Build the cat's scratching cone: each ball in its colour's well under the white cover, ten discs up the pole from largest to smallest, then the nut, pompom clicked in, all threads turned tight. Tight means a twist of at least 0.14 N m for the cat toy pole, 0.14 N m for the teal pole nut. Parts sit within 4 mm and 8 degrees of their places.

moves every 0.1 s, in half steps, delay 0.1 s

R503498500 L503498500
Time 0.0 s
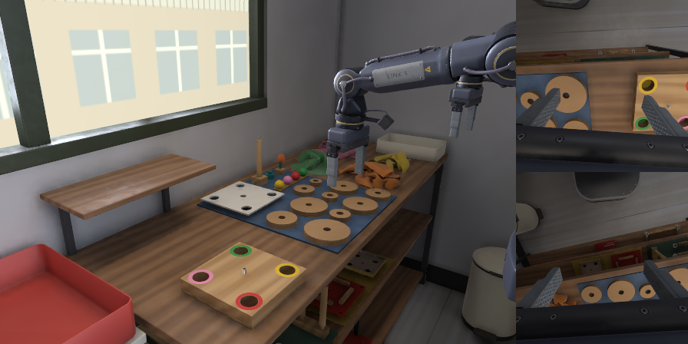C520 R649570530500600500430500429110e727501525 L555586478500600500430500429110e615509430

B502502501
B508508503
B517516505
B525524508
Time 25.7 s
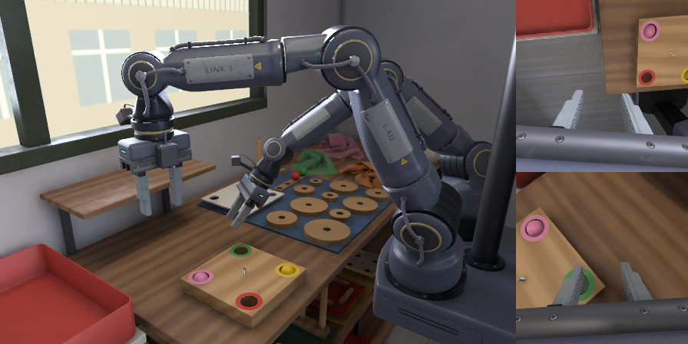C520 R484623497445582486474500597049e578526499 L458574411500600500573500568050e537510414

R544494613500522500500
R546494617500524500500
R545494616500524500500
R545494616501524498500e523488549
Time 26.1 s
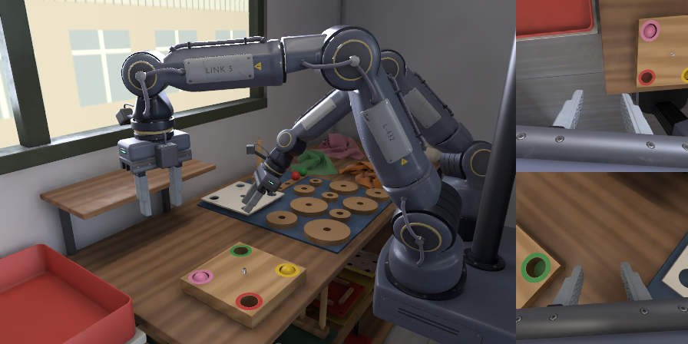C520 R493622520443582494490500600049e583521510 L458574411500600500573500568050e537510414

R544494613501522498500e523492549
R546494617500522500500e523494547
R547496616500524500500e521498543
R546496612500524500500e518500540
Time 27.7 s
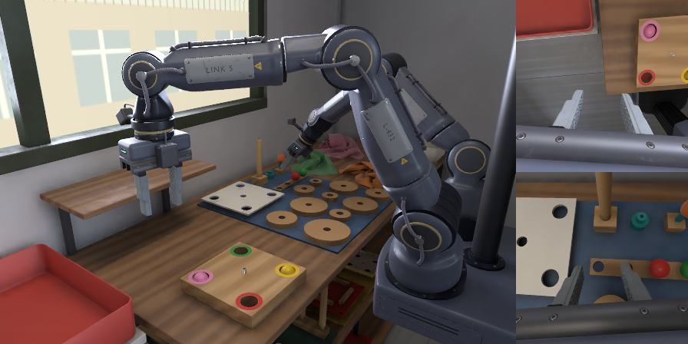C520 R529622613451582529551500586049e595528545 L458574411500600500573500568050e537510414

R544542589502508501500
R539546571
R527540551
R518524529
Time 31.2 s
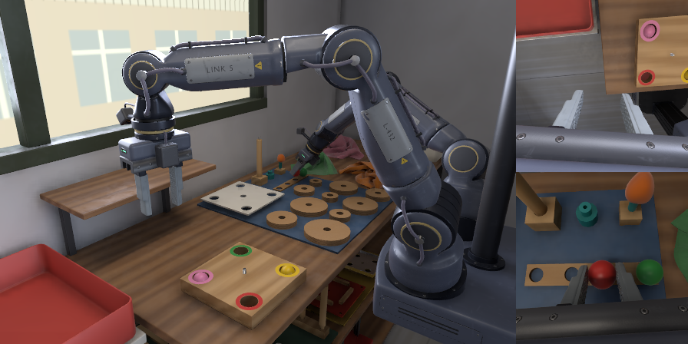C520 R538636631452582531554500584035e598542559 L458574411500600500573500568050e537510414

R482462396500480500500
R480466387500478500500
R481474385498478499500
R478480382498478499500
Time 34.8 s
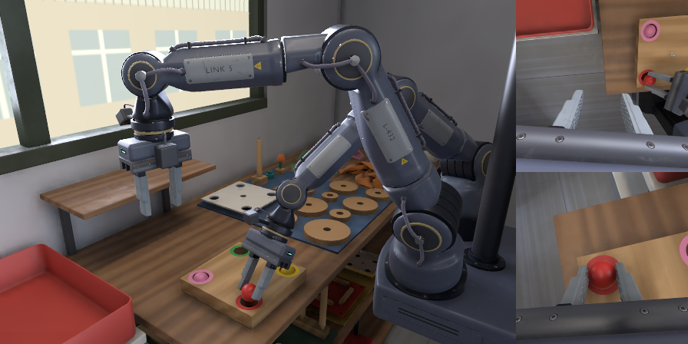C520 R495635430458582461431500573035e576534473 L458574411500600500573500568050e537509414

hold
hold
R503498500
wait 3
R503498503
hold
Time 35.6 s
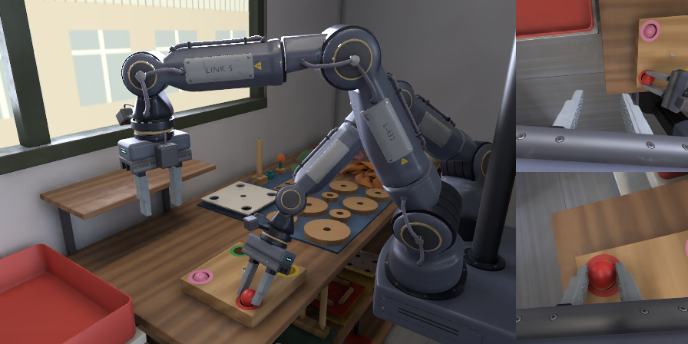C520 R495637429458582461432500573035e575536473 L458574411500600500573500568050e537509414

hold
hold
R503498500500498500514
hold
R503498500500500500500
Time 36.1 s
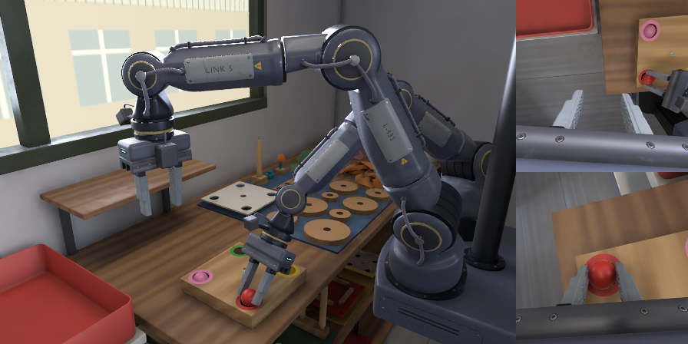C520 R495637430459582461431500572035e575536474 L458574411500600500573500568050e537509414

hold
hold
hold
hold
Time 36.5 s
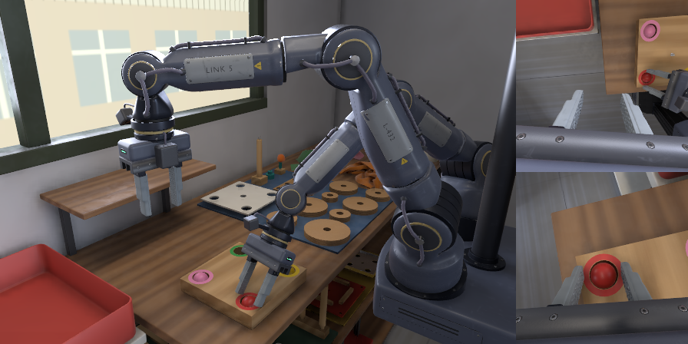C520 R495637430458582461431500573049e575536473 L458574411500600500573500568050e537509414

hold
R503480503
R505464507
R514458526500504500500
R526468552500510500508
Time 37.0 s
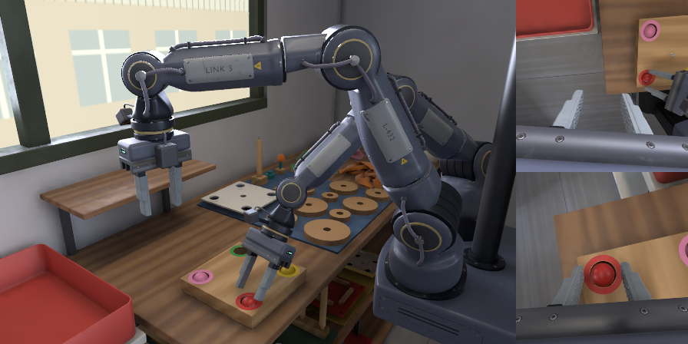C520 R496633431458582461431500573049e576534474 L458574411500600500573500568050e537509414

R534472580500514500500
R538476597500516500500
R537482609500518500500
R534490613500518500500
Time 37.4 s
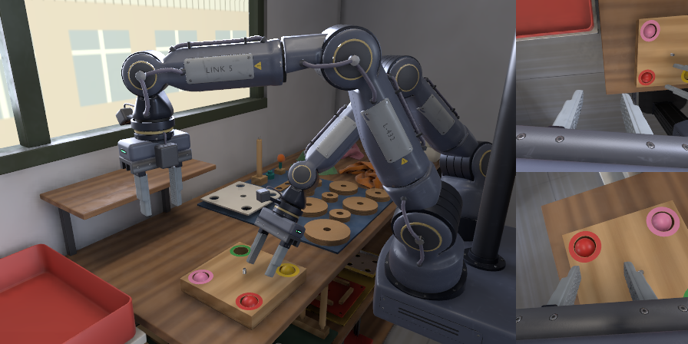C520 R502627447455582465439500579057e581525483 L458574411500600500573500568050e537509414

R532492613500518500500
R530492614500518500500
R530492617500518500500
R530494614500518500500
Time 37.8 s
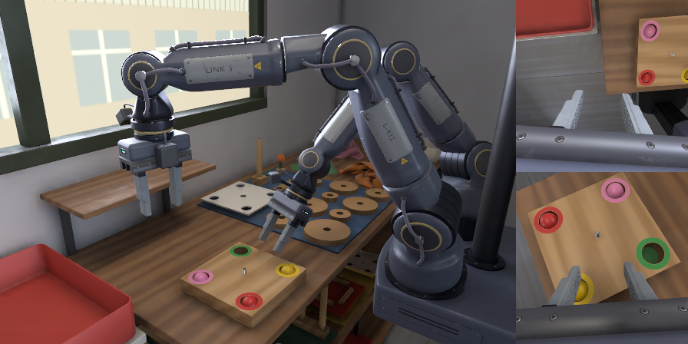C520 R508626470450582471450500587057e585518500 L458574411501600500573500568050e536510414

R530494617500518500500
R529494613501516498500
R527496614501518498500
R529496616500518500500
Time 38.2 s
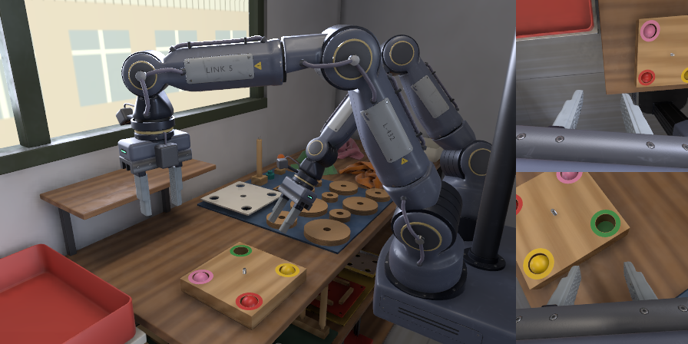C520 R514625494447582478461500592057e592515515 L458574411500600500573500568050e537510414

R529496619500518500500
R529496616500518500500
R529496616500518500500
R529494616500518500500
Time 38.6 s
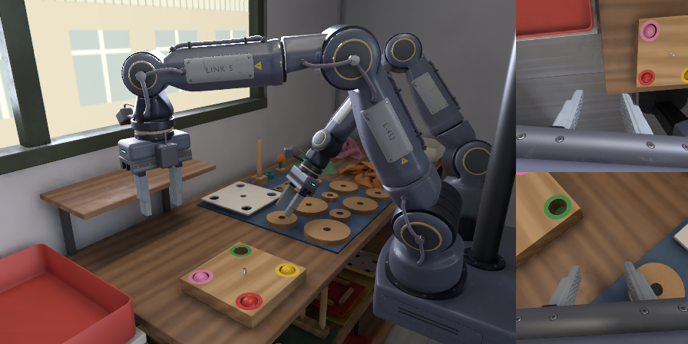C520 R520624518445582485473500596057e599514528 L458574411500600500573500568050e536510414

R529494613500518500500e536502544
R529496616500518500500
R529496616500518500500
R527496614500518500500
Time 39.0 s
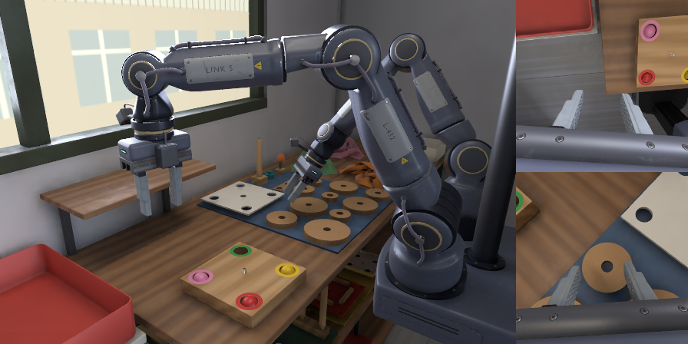C520 R525623541443582491485500599057e607514537 L458574411500600500573500568050e536510414

R527496614502518501500
R529496616502518501500
R529498616500518500500
R529498619500520500500
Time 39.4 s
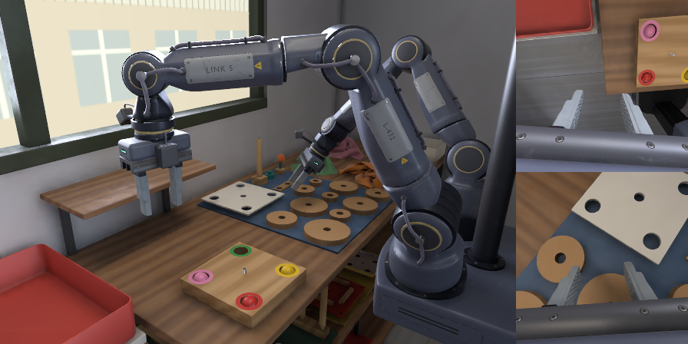C520 R531623565442582499498500600057e612516543 L458574411500600500573500568050e536510414

R527498612501518498500
R527498614500518500500
R527498614500518500500
R529500616500518500500
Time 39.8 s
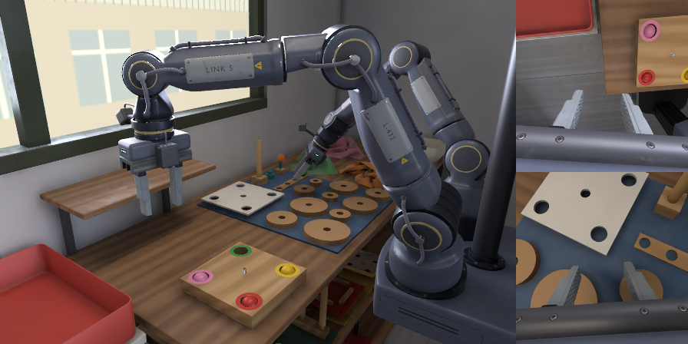C520 R536623589443582506511500599057e613519548 L458574411500600500573500568050e536509414

R529500613502518501500
R529502616502520501500
R527502614500518500500
R526504616500518500500
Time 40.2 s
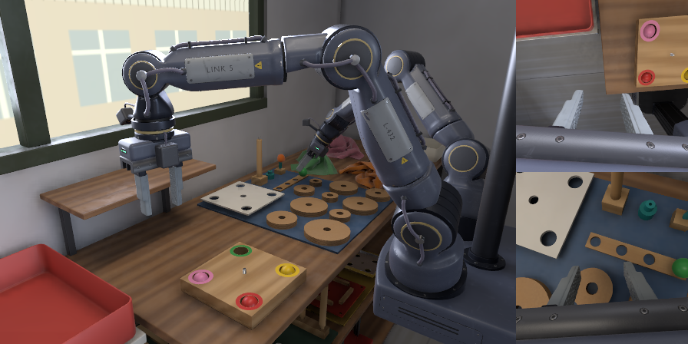C520 R542623613444582514524500597057e612525555 L458574411500600500573500568050e537509414

R528506617502518501500
R524512609502518501500
R522520594501516498500
R515528574501512498500
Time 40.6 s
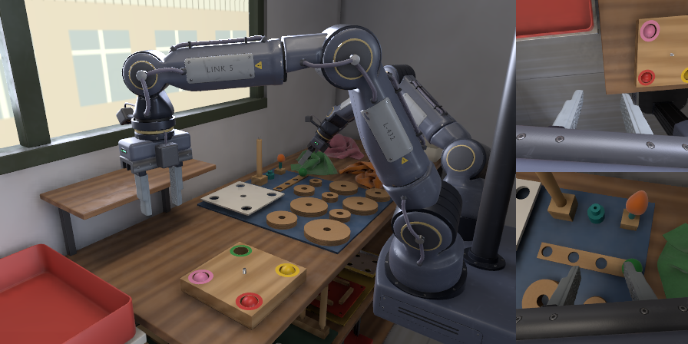C520 R547625636447582520536500593057e609536562 L458574411500600500573500568050e537509414

R508536555502508501500
R504540544502508501500
R502528523
hold
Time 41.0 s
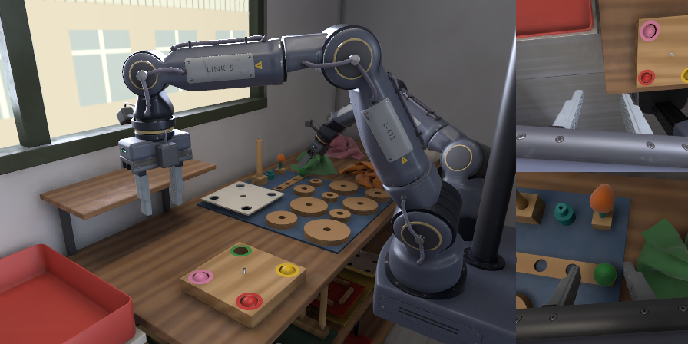C520 R548633647448582523541500591057e607548568 L458574411500600500573500568050e537509414

hold
hold
hold
hold
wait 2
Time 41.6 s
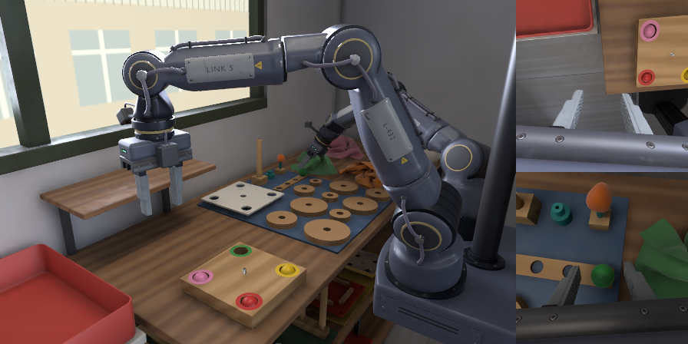C520 R548633647448582524542500591057e607549569 L458574411500600500573500568050e537509414

hold
R501514498
R500530500
R500542500
R500536500
R501524496
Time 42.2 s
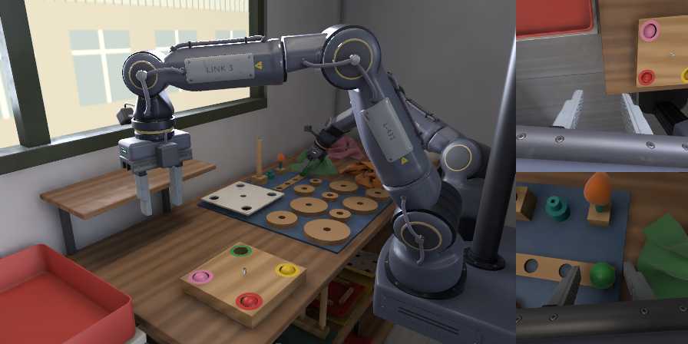C520 R548639647448582524542500591057e606552570 L458574411500600500573500568050e537509414

hold
hold
R503498500500500500460
R503498500500500500460
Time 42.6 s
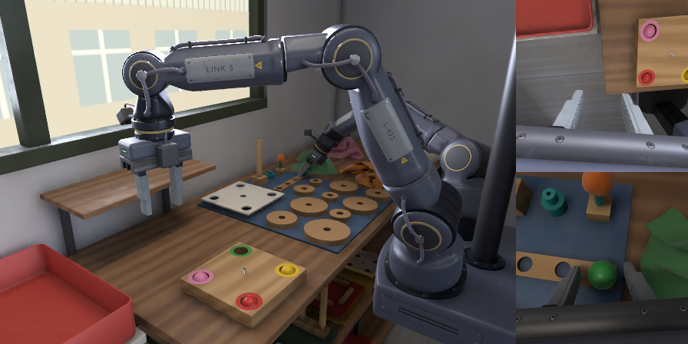C520 R548642647448582524542500591057e606554571 L458574411500600500573500568050e537509414

R503498500500500500460
R501498498
R501498498500500500460
R501498498500500500490
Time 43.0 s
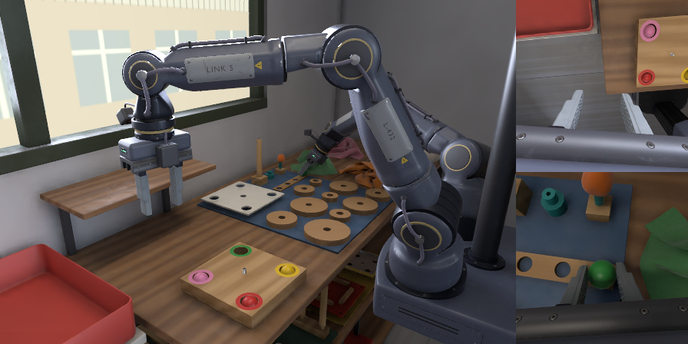C520 R548642647448582524542500591036e606554571 L458574411500600500573500568050e537509414

R501498498500500500490
R501498498500500500490
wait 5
R501480498
R498464493
R489454467502496501500
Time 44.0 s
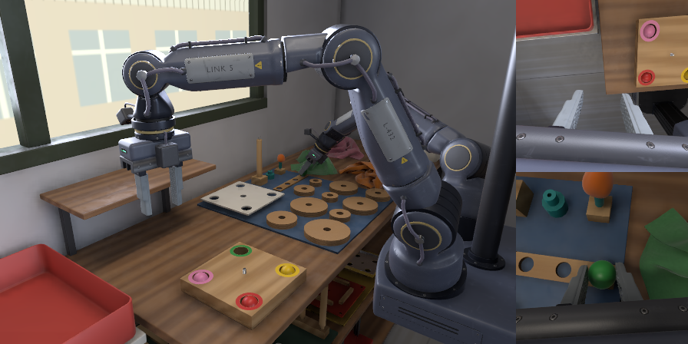C520 R548640647448582524542500591035e606554571 L458574411500600500573500568050e537509414

R479460436500490500500
R469464411500486500500
R462472395500482500500
R463482388500482500500
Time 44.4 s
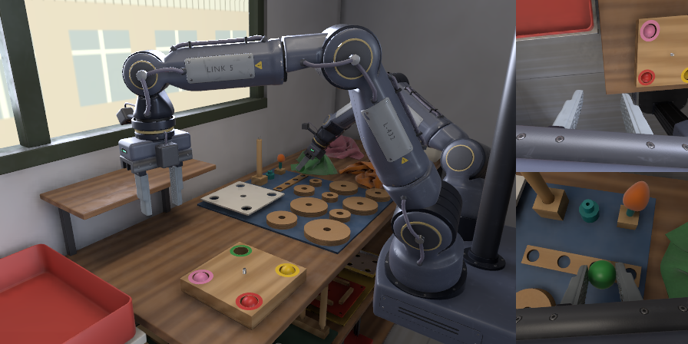C520 R543632633446582521535499594035e606542565 L458574411500600500573500568050e537509414

R461486386498482499500
R463488388498482499500
R461490386499480502500
R461492386499480502500
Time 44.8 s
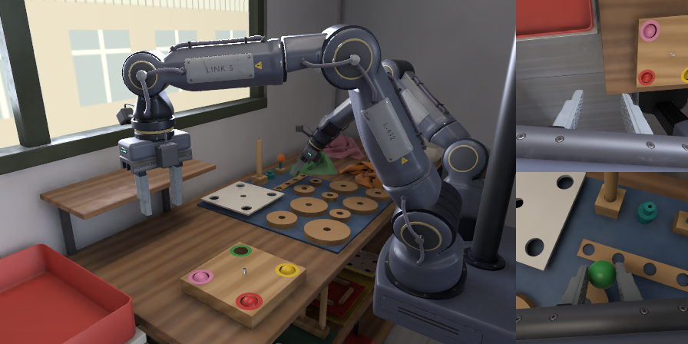C520 R535629611445582514523499597035e606532557 L458574411500600500573500568050e537509414

R461492389500482500500
R460492385500482500500
R463492388500482500500
R461492386498480499500
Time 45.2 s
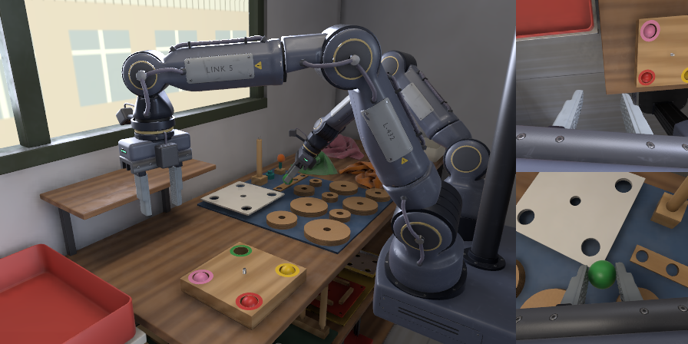C520 R526628588443582506510499599035e605526551 L458574411500600500573500568050e537509414

R461492386498480499500
R461492386500482500500
R463494391499482502500
R463494388499482502500
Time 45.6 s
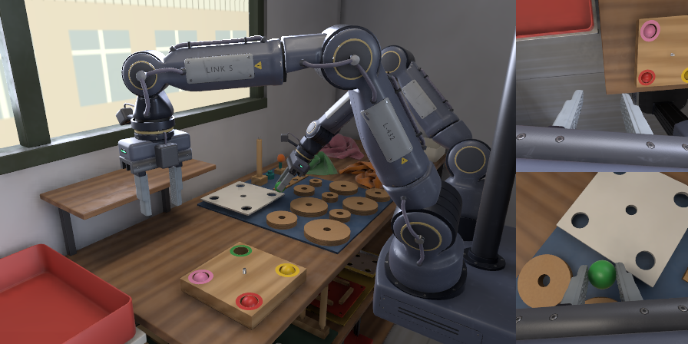C520 R518627564443582499497499600035e601522543 L458574411500600500573500568050e537509414

R463494388500482500500
R463494388500482500500e470496458
R461494389500482500500e469500460
R461494386499482502500
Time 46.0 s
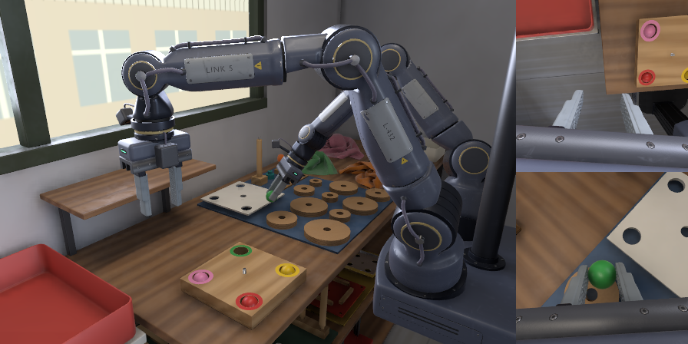C520 R510626542444582491484500599035e596520535 L458574411500600500573500568050e537509414

R461496386499482502500
R463498388500482500500
R463498391500484500500
R463498388500484500500
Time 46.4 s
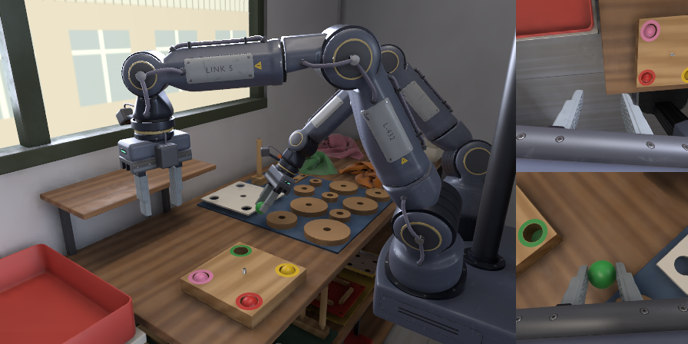C520 R501626519445582484471500596035e589521525 L458574411500600500573500568050e537509414

R463500391499484502500
R464506392499486502500
R466514396500490500500
R470526404500494500500
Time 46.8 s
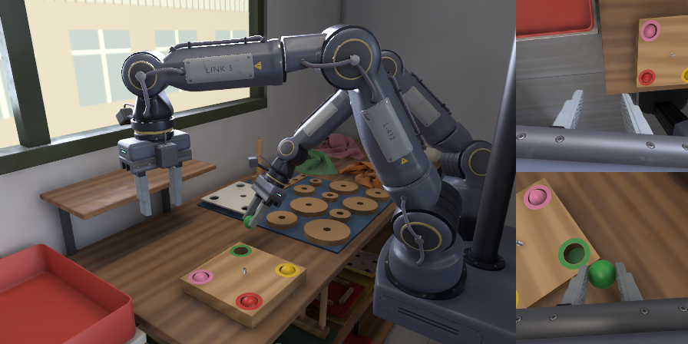C520 R493627496447582478462500592035e582523512 L458574411500600500573500568050e537509414

R474536424
R486542456
R496540480
R503524497
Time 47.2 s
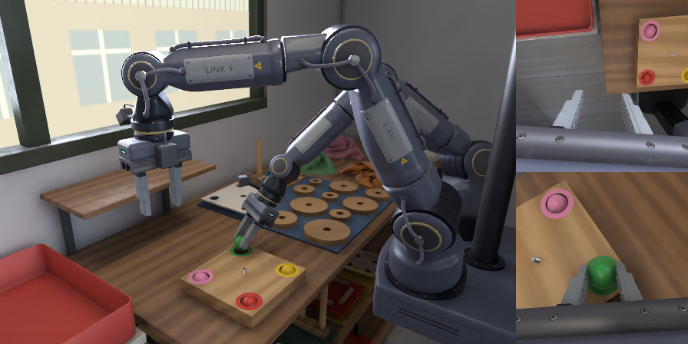C520 R488635483448582477460500592035e575530501 L458574411500600500573500568050e537509414

hold
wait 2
R502498501
R502498501502500501514
hold
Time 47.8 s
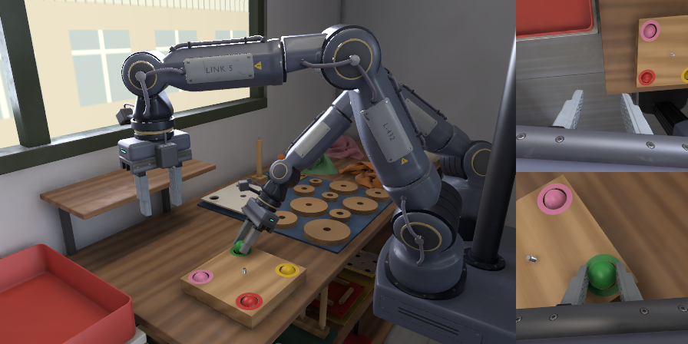C520 R488637483448582477460500592035e573532502 L458574411500600500573500568050e537509414

R503498500500500500500
hold
hold
hold
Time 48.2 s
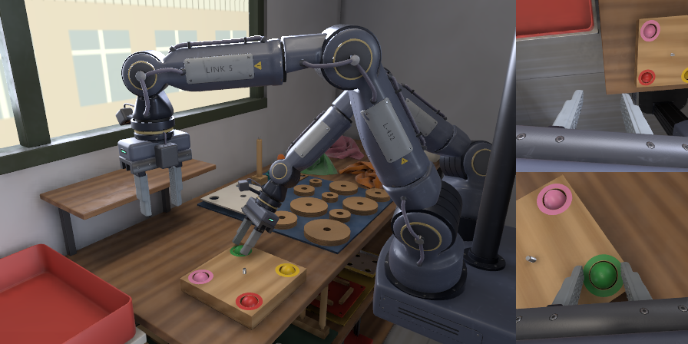C520 R488637483448582477460500592049e573532502 L458574411500600500573500568050e537509414

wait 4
R504498501
hold
hold
hold
R502480501
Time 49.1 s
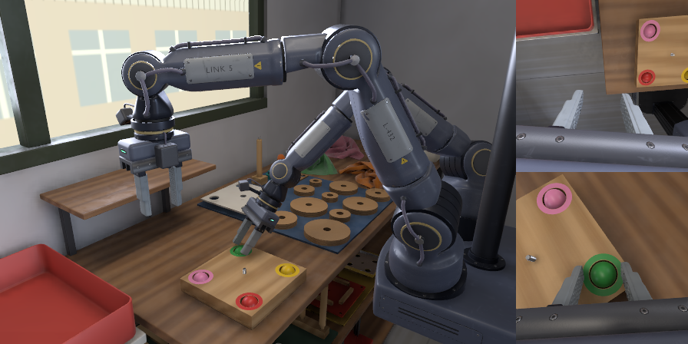C520 R488637483448582477460500592049e573532502 L458574411500600500573500568050e537509414

R503462505
R509450526
R516452554
R520452584499506502500
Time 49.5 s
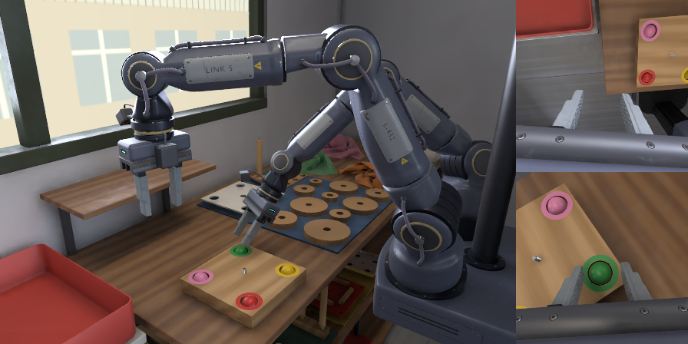C520 R489630486448582477460500592049e576528502 L458574411500600500573500568050e537509414

R524458600499510502500
R526464607500516503500
R527470612499520504500
R527476614499524504500
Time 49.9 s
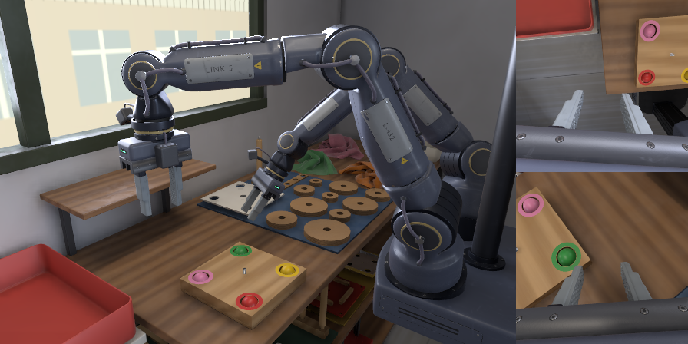C520 R494622506444581482468500595049e583521512 L458574411500600500573500568050e537509414

R528478617499528504500
R529480613499528504500
R530480617500528506500
R531482620500528506500
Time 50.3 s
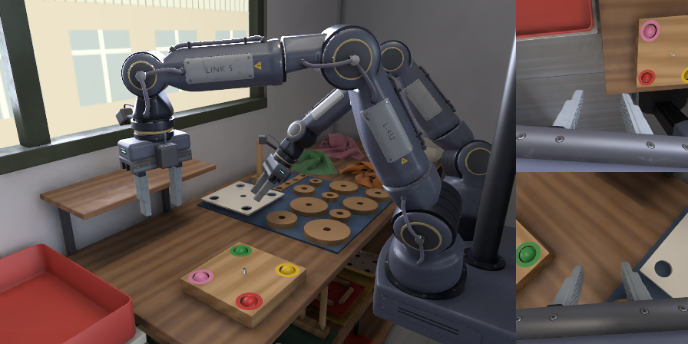C520 R499617530439579492487500599049e590518521 L458574411500600500573500568050e537509414

R529480619500530506500
R529482616500530506500
R529482616500530506500
R529484616500528506500
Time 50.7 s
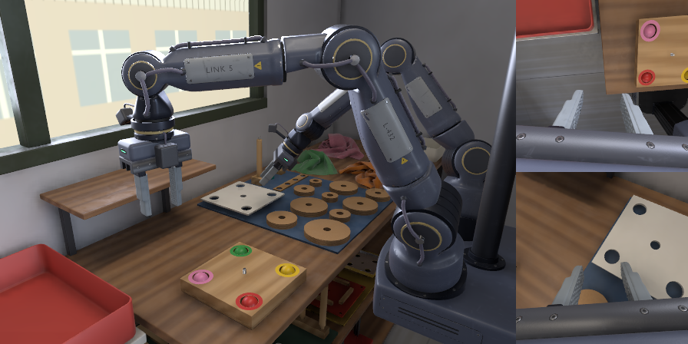C520 R505614554436577505508500600049e597516529 L458574411500600500573500568050e536509414

R528484617500528506500e516506533
R528484620500528506500e513510530
R525480620503528505500e506512524
R522480618503528505500e497514519
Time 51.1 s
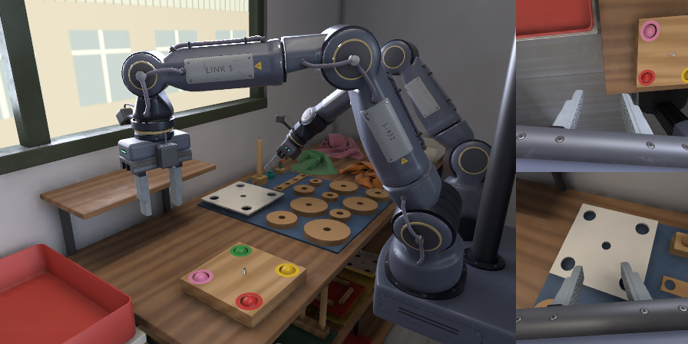C520 R510611578435574518527500596049e600517535 L458574411500600500573500568050e536510414

R521482616503526505500
R516482618502524504500
R509482617502522504500
R492478615502516504500
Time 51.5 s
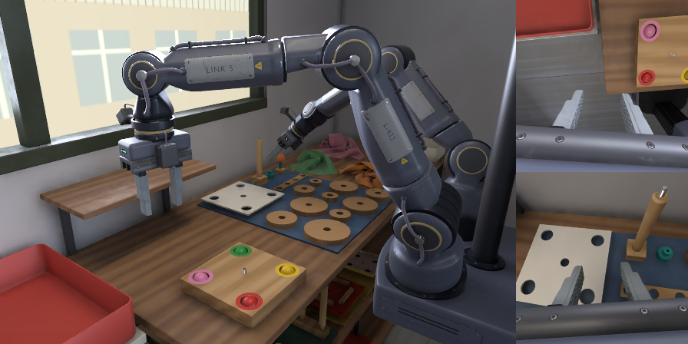C520 R514607602437572530544500590049e599521539 L458574411500600500573500568050e537510414

R479480609502510501500
R472482587
R475486565
R487490533
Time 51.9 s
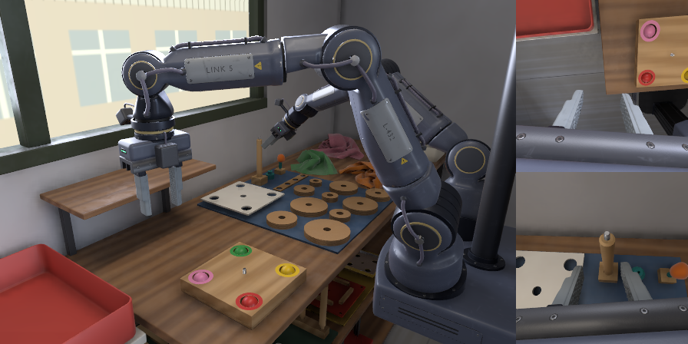C520 R509604623439571534549500587049e591531545 L458574411500600500573500568050e537510414

hold
hold
R501498498
R500500500
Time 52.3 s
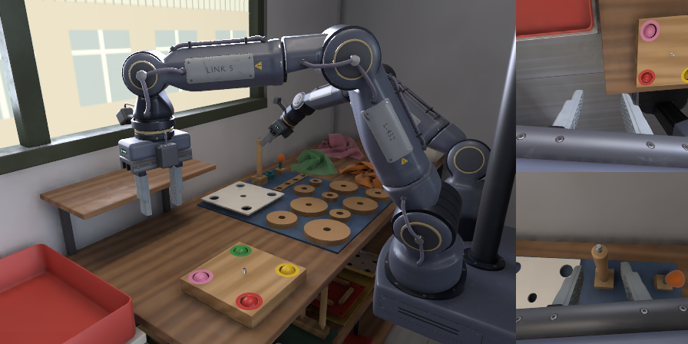C520 R508603626439571535549500587049e590535547 L458574411500600500573500568050e537510414

R493508505
R485518508
R479524511
R477524511
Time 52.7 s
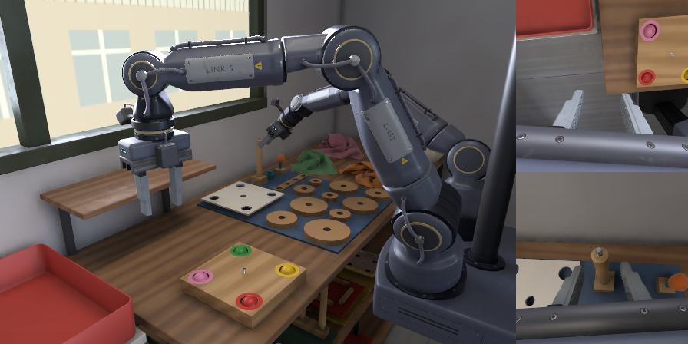C520 R506606627439571535549500587049e588538548 L458574411500600500573500568050e537510414

R479522511
R482522511
R489512506
hold
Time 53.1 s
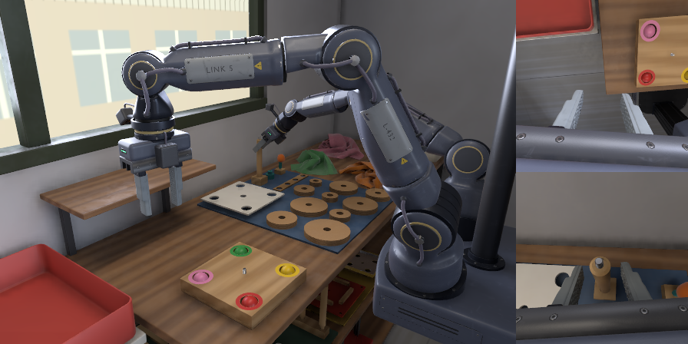C520 R501611629439571535549500587049e584546550 L458574411500600500573500568050e537510414

R503498500
R504498498502500501460
R503500500500500500460
R503498500500500500460
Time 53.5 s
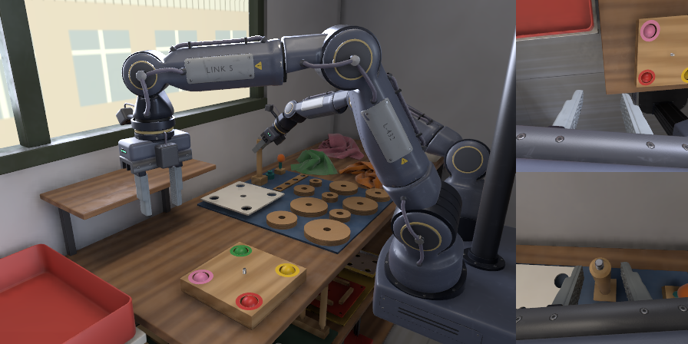C520 R501611629439571535549499587049e584546550 L458574411500600500573500568050e537510414

hold
R503498500500500500460
hold
hold
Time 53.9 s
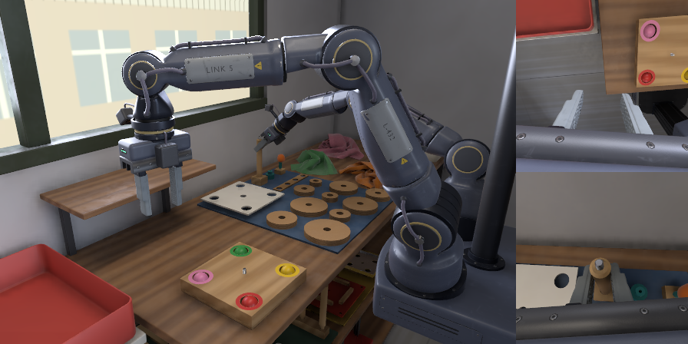C520 R501611629439571535549500587021e584547550 L458574411500600500573500568050e537510414

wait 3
R503480500
R504462498
R503450497
R502454489
